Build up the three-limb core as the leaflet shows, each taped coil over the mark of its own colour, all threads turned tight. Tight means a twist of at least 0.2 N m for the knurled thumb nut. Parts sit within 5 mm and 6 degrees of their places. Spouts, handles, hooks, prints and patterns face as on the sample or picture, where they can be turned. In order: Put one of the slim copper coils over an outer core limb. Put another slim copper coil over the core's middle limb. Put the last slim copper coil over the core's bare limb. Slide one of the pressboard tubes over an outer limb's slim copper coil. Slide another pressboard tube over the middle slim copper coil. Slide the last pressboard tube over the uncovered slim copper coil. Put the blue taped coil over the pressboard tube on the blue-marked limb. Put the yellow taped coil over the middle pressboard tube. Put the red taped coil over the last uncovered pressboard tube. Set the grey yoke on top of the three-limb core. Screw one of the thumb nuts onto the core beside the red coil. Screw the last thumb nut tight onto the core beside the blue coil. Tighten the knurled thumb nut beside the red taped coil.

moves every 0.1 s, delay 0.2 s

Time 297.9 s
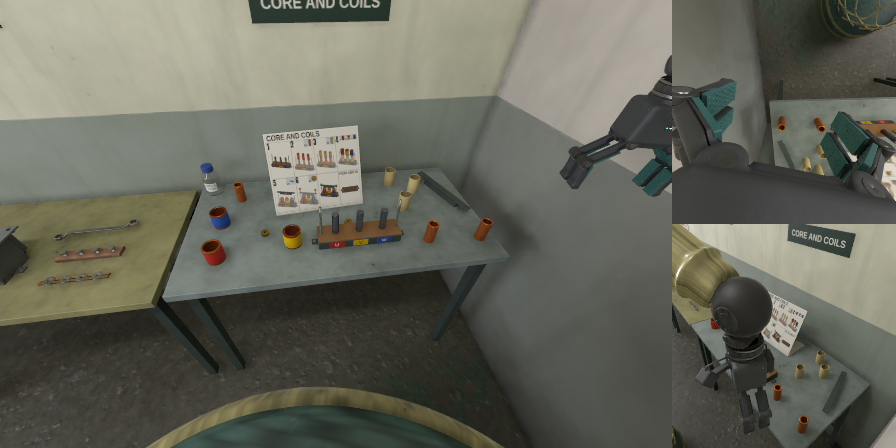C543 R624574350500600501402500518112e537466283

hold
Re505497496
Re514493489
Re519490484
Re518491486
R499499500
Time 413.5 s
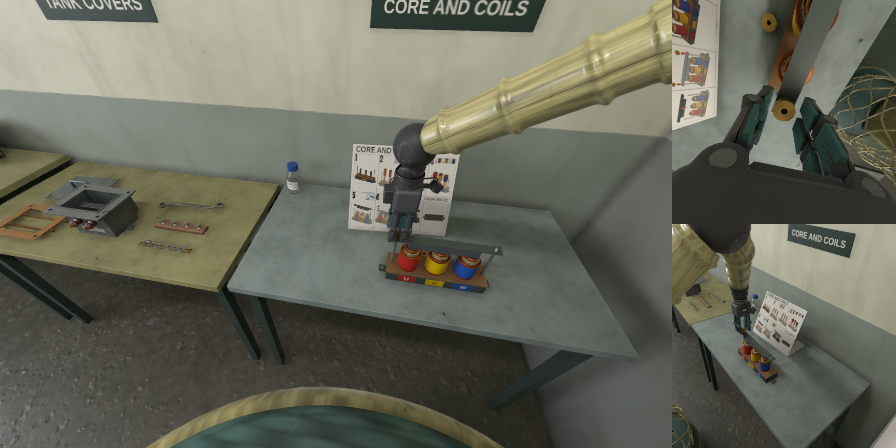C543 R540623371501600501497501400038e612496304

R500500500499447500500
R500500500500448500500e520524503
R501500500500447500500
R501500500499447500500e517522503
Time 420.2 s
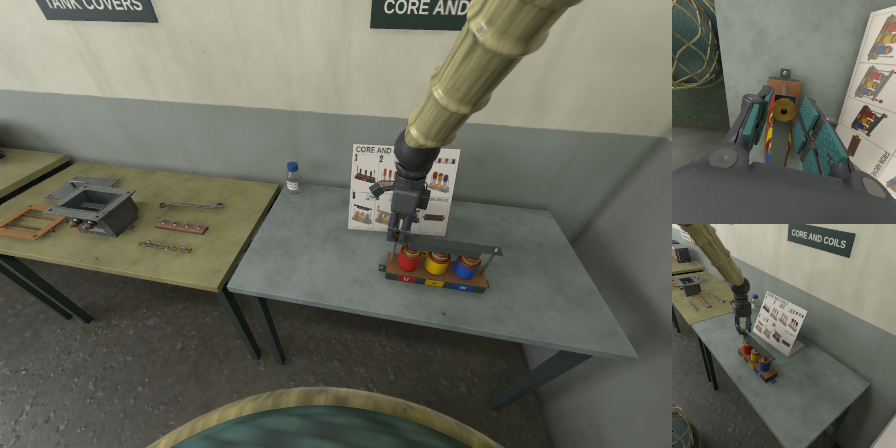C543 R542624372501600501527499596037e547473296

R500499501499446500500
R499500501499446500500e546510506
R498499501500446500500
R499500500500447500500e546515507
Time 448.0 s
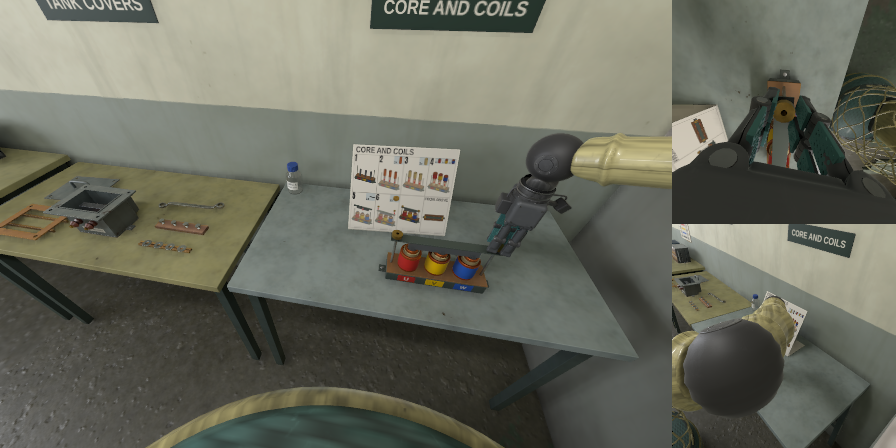C543 R601624359499600500454500411024e665526266

R500501501500536500500
R500501501500536500500
R500501501500536500500
R500501501500536500500
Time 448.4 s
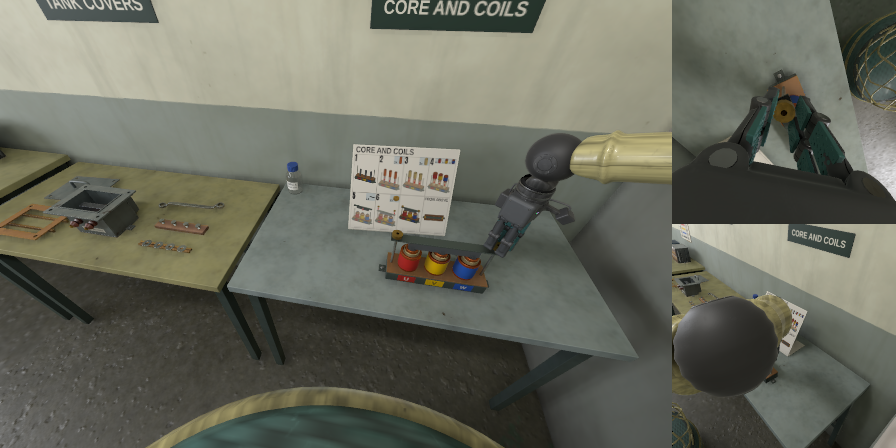C543 R601624359499600500415499447024e662520266

R500501501499536500500
R501501501499536500500
R501501501500535500500
R500501500500536500500
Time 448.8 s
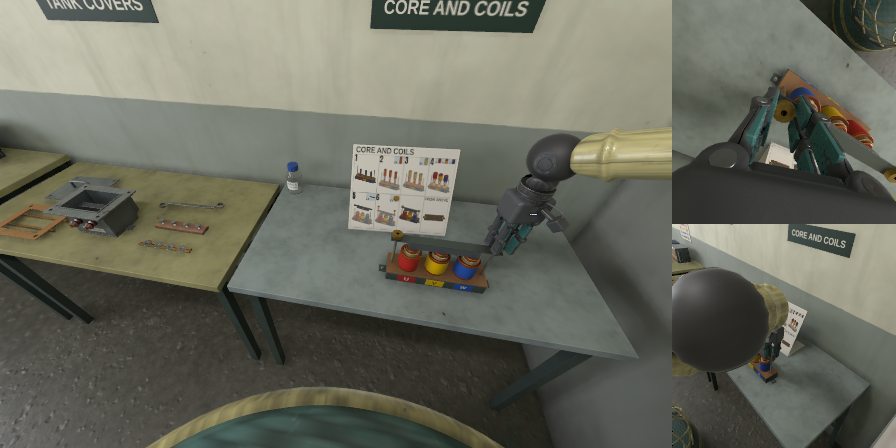C543 R601624360499600500400499497024e657514267

R500501500500536500500
R501502500499536499500
R501501500499536500500
R501501500499536500500
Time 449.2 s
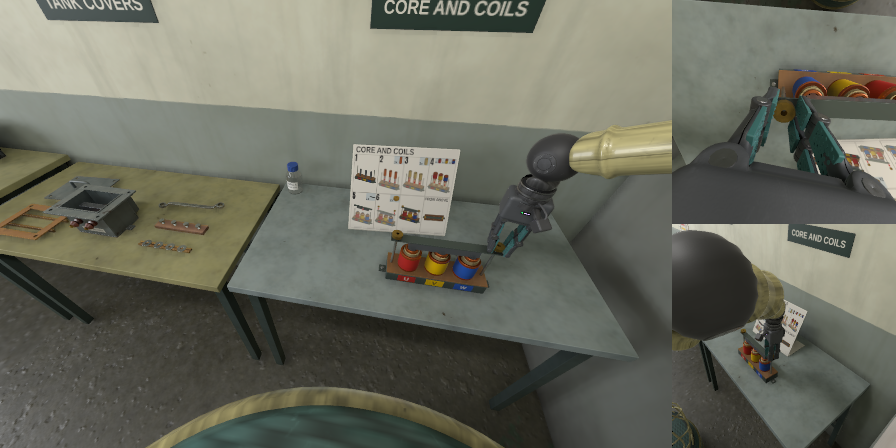C543 R601624359499600500412499548024e651506268

R500502499500535499500
R500502499500535499500
R501502499499536500500
R500501499499536500500
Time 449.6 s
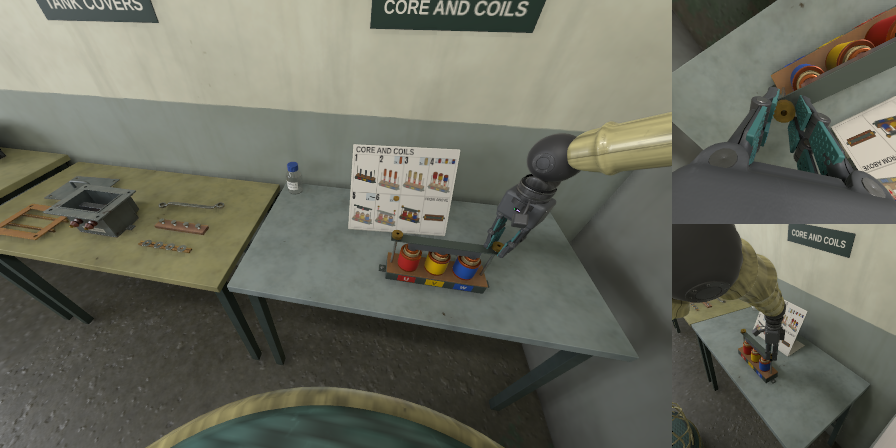C543 R601624359499600501454499589024e640495270

R500502499499535499500
R500502499499535499500
R500502499498536500500
R500502498498536500500
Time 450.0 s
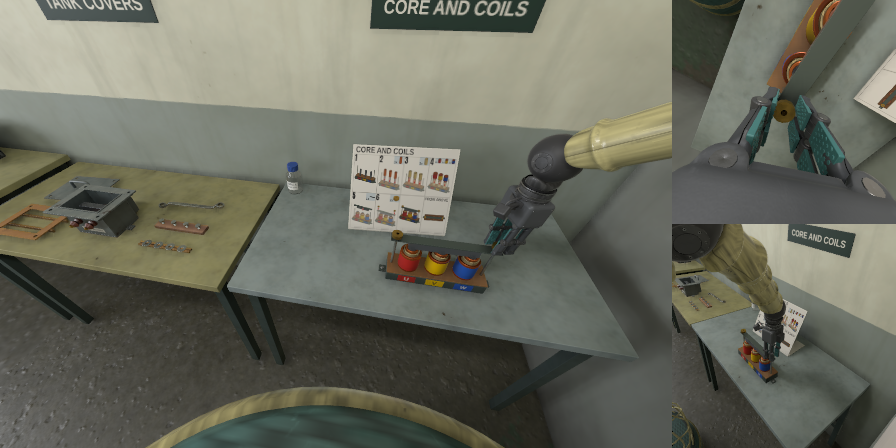C543 R601624360498600501498499600024e632488273

R499502498499536499500
R499502498499536499500
R499502498499535500500
R499501498499527500500
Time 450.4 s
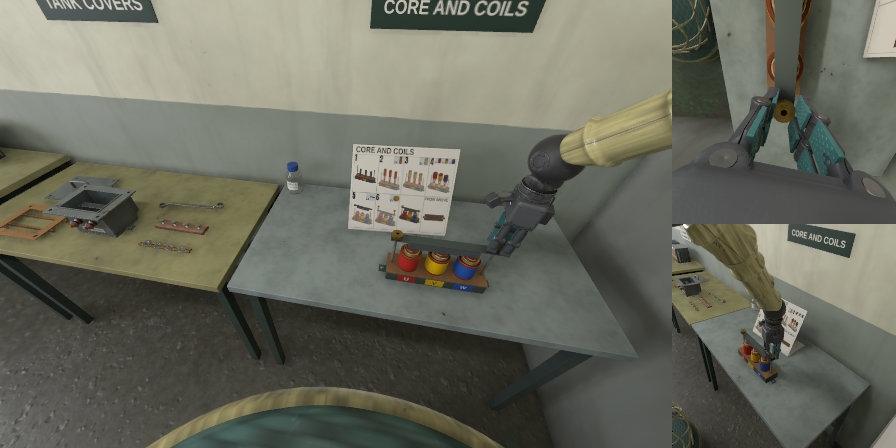C543 R601624359498600501550500587024e618480276

R499501498499514500500
hold
hold
R499499500
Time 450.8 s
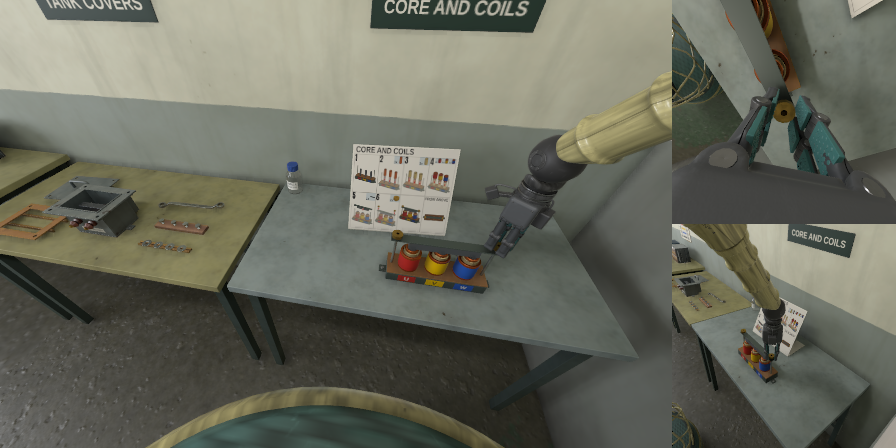C543 R602624359499600502579500562024e607475279

hold
R498499500
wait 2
R498499500499477500514
R499500500500454500500e538516490
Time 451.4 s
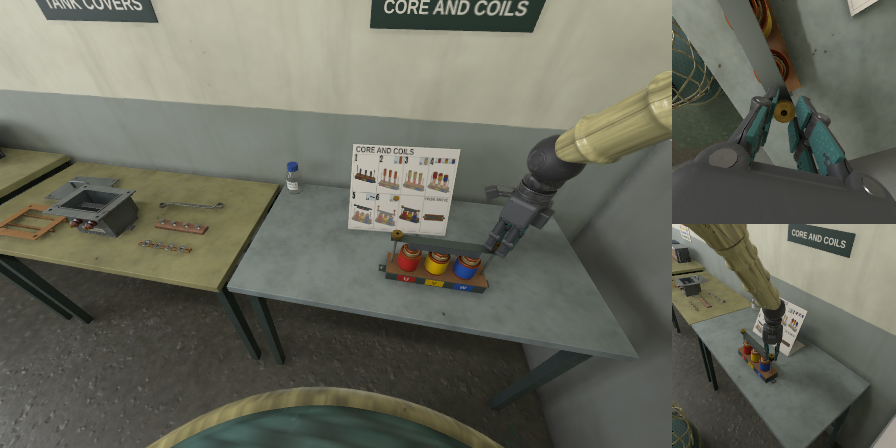C543 R601624359499600502579500562024e607475279

R500500500500446500500e547521487
R501501500501446500500
R499500501501445500500e543525489
R499500500501446499500e542527490
